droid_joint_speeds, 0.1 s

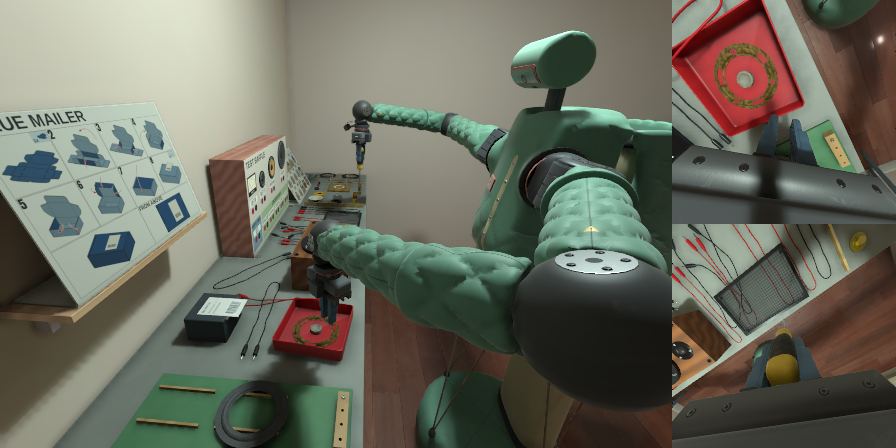R joints 120 85 -109 118 -82 98 -127, 589 -532 1138, 0 1 -100, -33 -94 -1, 29. L joints 102 67 -116 126 -96 74 -73, 598 333 928, 0 0 -100, -74 67 0, 18. Torso joints 691. Base. Camera 495 952 1443, 13 -91 -40, -99 -14 1

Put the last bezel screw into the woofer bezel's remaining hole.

[0.00, 0.00, 0.00, 0.00, 0.00, 0.00, 0.00, 0.83, -0.07, 0.48, -0.02, 0.04, -0.14, 0.02, -0.40, 0.84, 0.000, 0.000, 0.000, 0.00]
